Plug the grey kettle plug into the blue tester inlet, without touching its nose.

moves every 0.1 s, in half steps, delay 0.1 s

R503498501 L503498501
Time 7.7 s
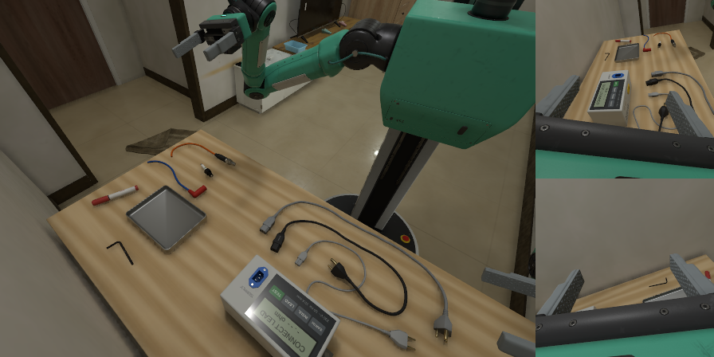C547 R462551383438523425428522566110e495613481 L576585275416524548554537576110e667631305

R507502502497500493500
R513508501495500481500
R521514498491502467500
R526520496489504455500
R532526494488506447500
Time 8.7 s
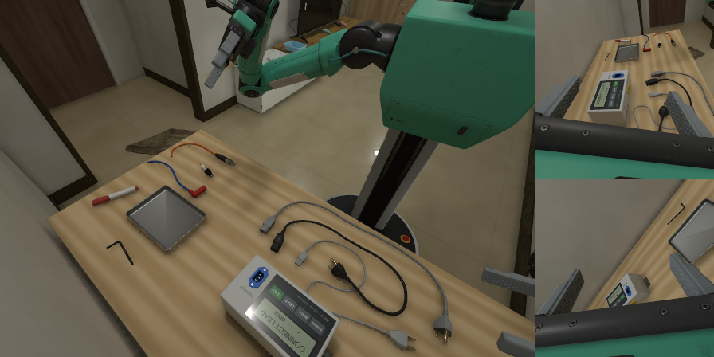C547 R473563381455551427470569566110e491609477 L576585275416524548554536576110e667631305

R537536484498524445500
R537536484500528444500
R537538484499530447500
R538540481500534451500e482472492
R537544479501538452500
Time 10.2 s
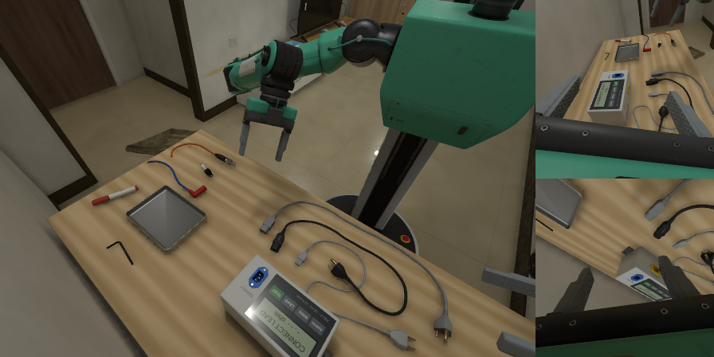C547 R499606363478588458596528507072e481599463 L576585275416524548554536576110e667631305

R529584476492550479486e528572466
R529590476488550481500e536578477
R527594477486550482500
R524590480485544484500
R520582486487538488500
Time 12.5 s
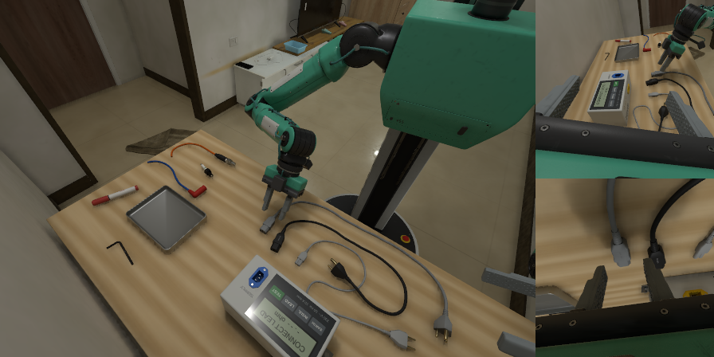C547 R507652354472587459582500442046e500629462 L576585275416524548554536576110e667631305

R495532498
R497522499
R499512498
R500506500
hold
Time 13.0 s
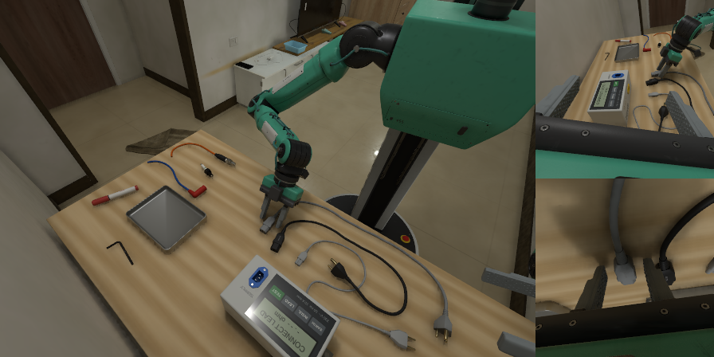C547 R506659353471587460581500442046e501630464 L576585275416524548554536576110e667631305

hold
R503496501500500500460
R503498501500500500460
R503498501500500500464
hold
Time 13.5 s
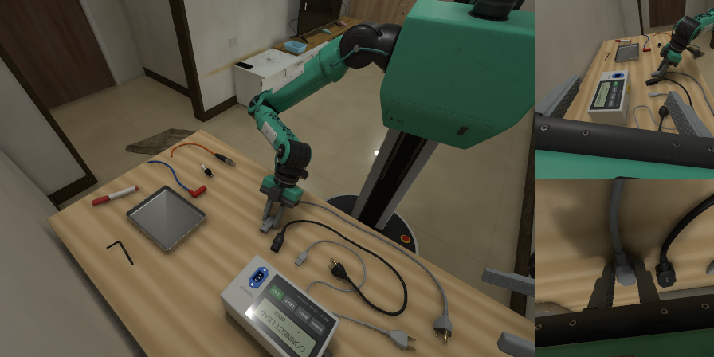C547 R506659353471587460581500442024e501630464 L576585275416524548554536576110e667631305

R503496501
R501484502
R500470500
R500456500
R503450501
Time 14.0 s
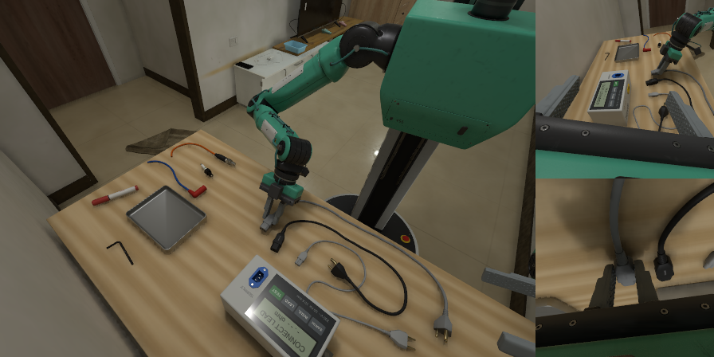C547 R505654353471587460581500442024e500629462 L576585275416524548554536576110e667631305

R503454503
R501464502
R503480501
hold
hold
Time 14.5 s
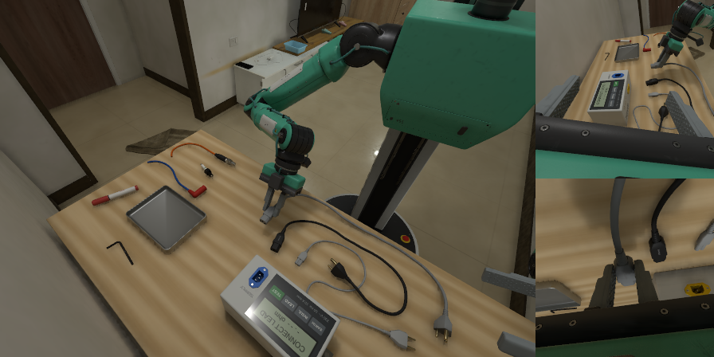C547 R506647353471587460581500442024e498628460 L576585275416524548554536576110e667631305

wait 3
R499488498509494501500
R497476497519486504500
R495466491528480506500
R495460487536474505500
R495458481541470506500e457456401
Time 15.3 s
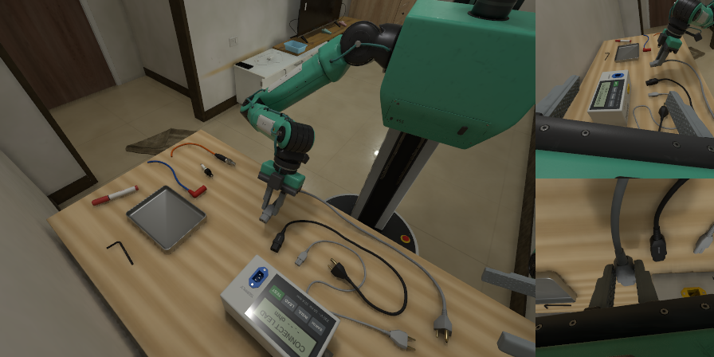C547 R505643352472591468586508449024e495626452 L576585275416524548554536576110e667631305

R495458476543470505500e450434399
R494460472541472506500e458430403
R495462470541472506500e464424407
R498468467541472506500e461402410
R496470463541472506500e464384411
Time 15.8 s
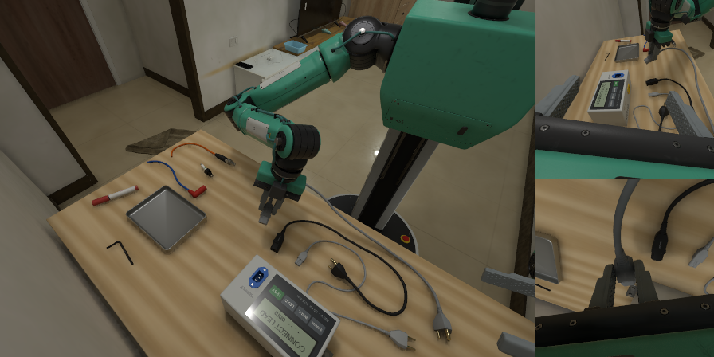C547 R503632344472596499595527483024e482605423 L576585275416524548554536576110e667631305

R492470458541470506500e476376409
R494470455541470506500e491380405
R494472451543470505500e508388398
R495476448543470505500e524400396
R496480446543468507500e538410398
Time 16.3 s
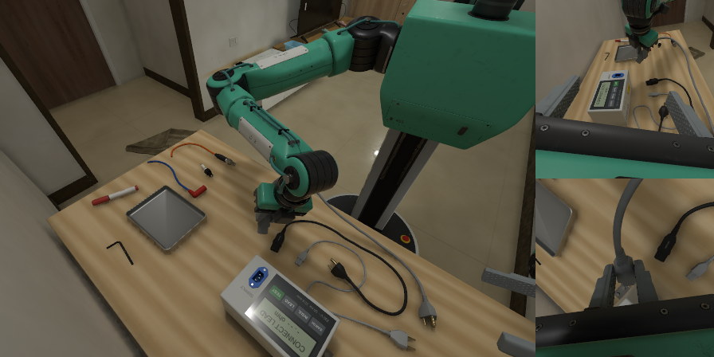C547 R501625332464589527593531521024e481574398 L576585275416524548554536576110e667631305

R497484448542468508500e548416398
R499488447542470508500e560430400 Le496502495
R497488443543470507500e573442399
R499490442543470505500e580456403
R501496446543468505500e585472409
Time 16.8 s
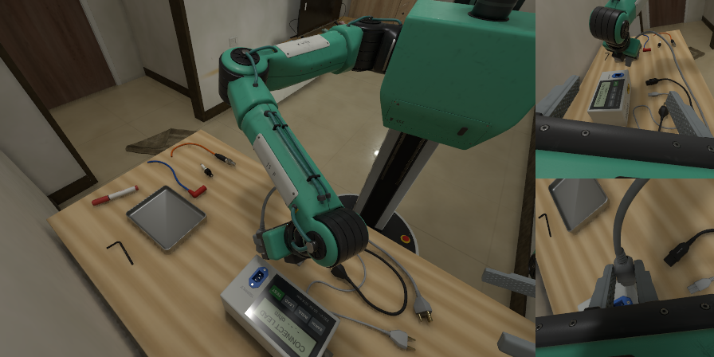C547 R500622317449572548581520556024e497557372 L576585275416524548554536576110e667631305

R500498451539470506500e583488421
R501500457534474506500e577498434
R500502468527478504500e562504450
R500502478520484503500e548510462
R502502489513490501500e532510477
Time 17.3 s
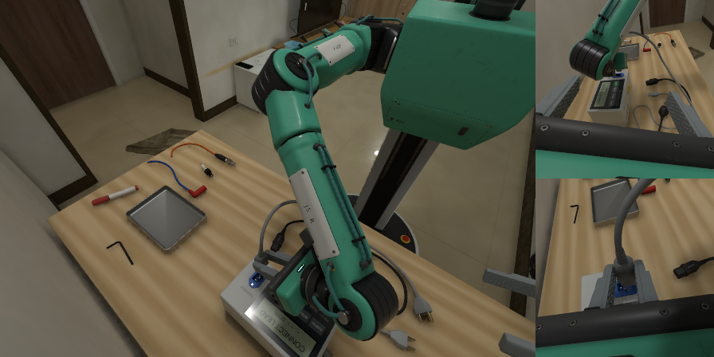C547 R500622306436554554566503575024e513554359 L576585275416524548554536576110e667631305

hold
hold
hold
R499498503
R499500503
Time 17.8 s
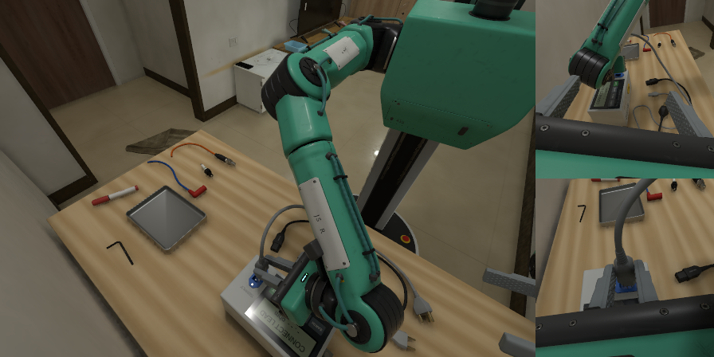C547 R500622304433551554563499578024e516555356 L576585275416524548554536576110e668631305

R496506501501502502500
R494512502503504501500
R494514502503504501500
R497512503
R499506503
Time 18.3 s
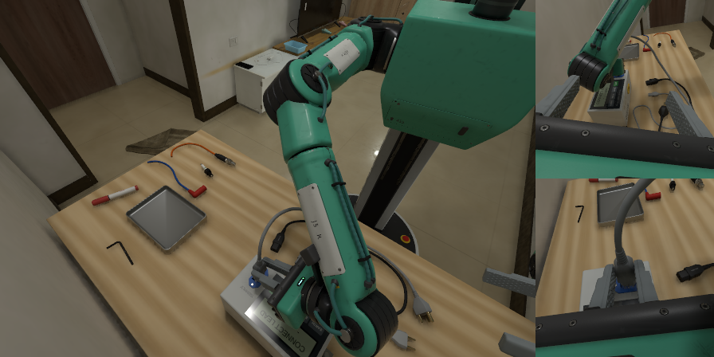C547 R499625304434549556565499576024e517557355 L576585275416524548554536576110e668631305

hold
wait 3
R501498504
R500498504
R500498504
hold
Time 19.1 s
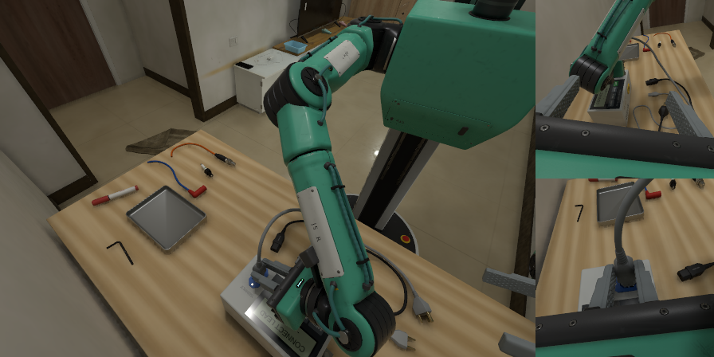C547 R499626304434549556564499576024e517558355 L576585275416524548554536576110e667631305

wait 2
R499498503
R499500503
R499504503
R501506502
R501506504
R501508504
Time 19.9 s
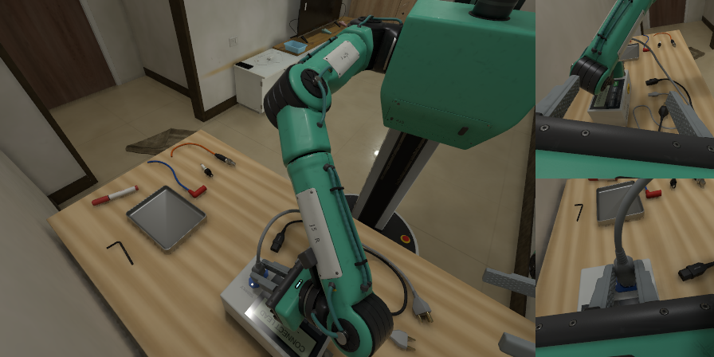C547 R498627304434549556565499576024e517559355 L576585275416524548554536576110e668631305

R500510504
hold
hold
R501500504
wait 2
R501508504
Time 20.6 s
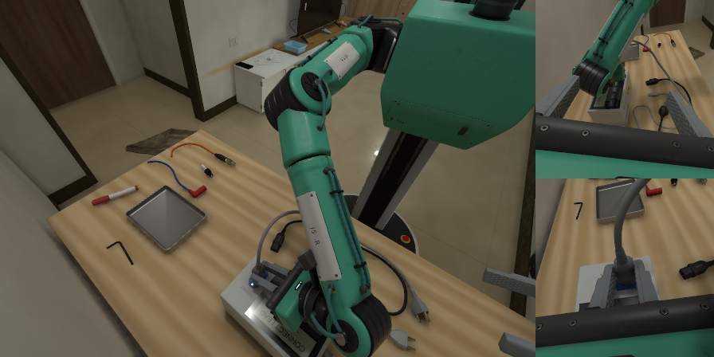C547 R498629304434549556564500576024e518560355 L576585275416524548554536576110e668631305

R501516504
R501522504
R501524504
R500528504
R500530504
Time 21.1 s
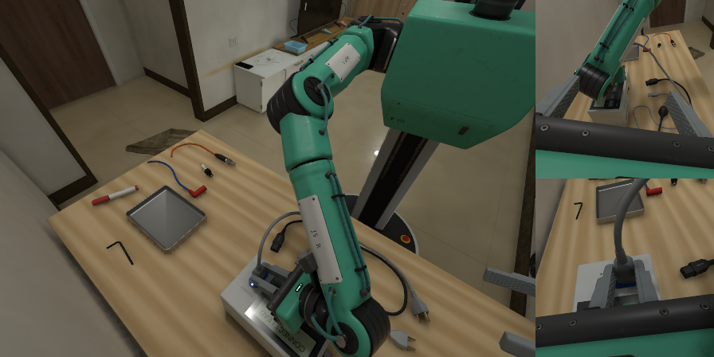C547 R498630304433548557565500576024e519562354 L577585275416524548554537576110e668631305

R500524504
hold
hold
R500512504
R500502504e496492501
R500496504
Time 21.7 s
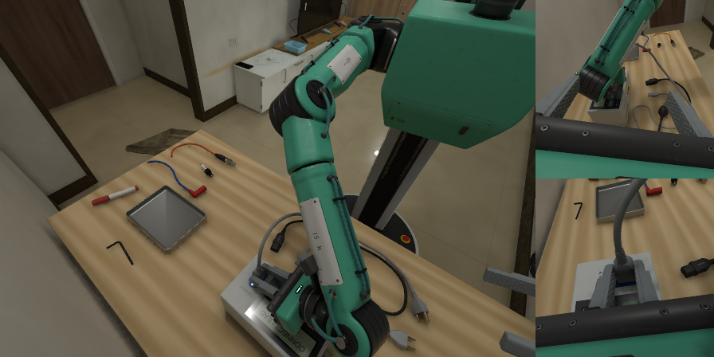C547 R498631304433547557565500576024e519564354 L577585275416524548554537576110e667631305

R500490504
hold
hold
R501492504
R501494504500500500526
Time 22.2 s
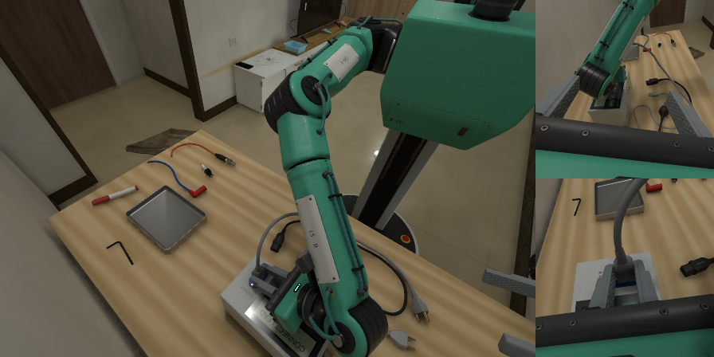C547 R498631304434550556564499576024e518561355 L576585275416524548554536576110e667631305

R501496504
hold
R501502502
R502500499
R510492494496500495500
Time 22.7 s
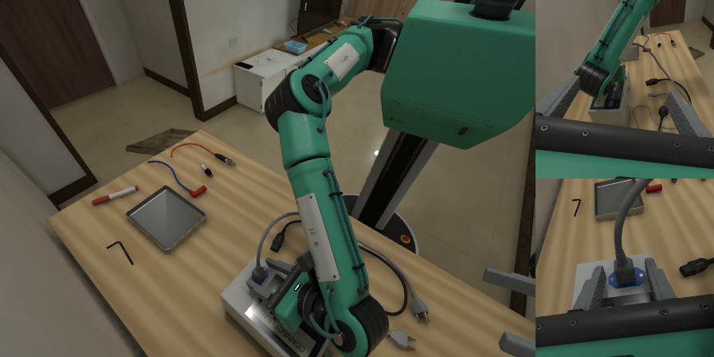C547 R498631304434550556564499576050e518561355 L576585275416524548554536576110e667631305

R522482485491500488500
R532466477485500484500
R536454471481500479500
R535446474481500479500
R528446478484500480500e498464505
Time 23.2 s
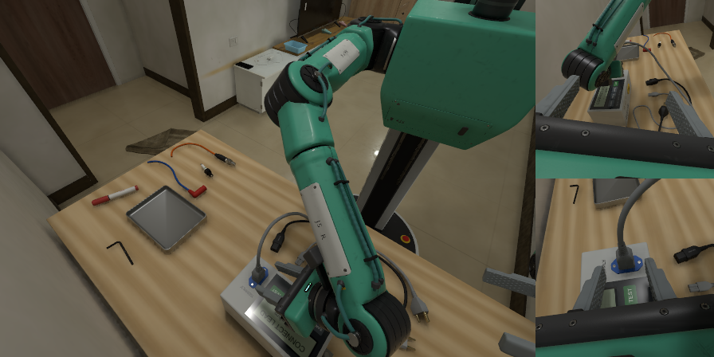C547 R505623298442564550564499577050e517555356 L576585275416524548554536576110e667631305

R520456486488500485500e504464500
R512466493492500490500e508464499
R506480500e509478496
R503492501
hold
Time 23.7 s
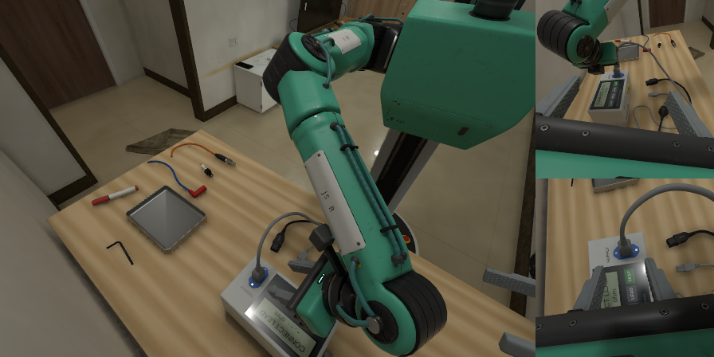C547 R509615294448573544564499577050e517547357 L576585275416524548554536576110e667631305

hold
hold
hold
hold
hold
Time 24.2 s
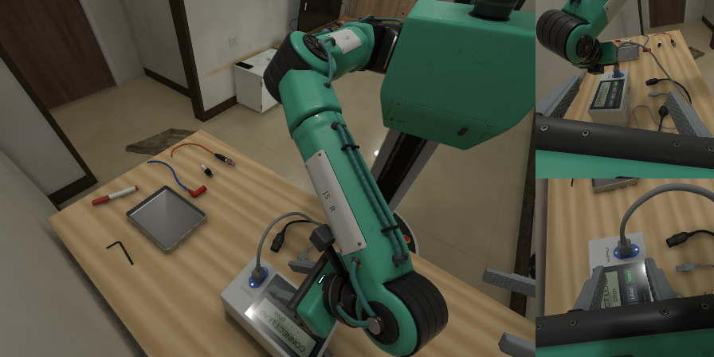C547 R509615294448573544564499577050e517547357 L576585275416524548554536576110e667631305

hold
hold
hold
hold
hold
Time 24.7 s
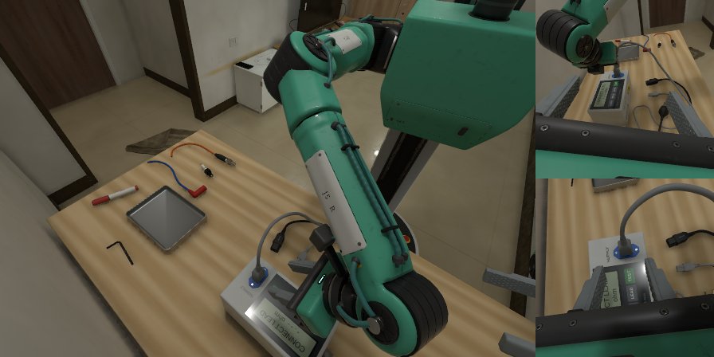C547 R509615294448573544564499577050e517547357 L576585275416524548554536576110e667631305

done
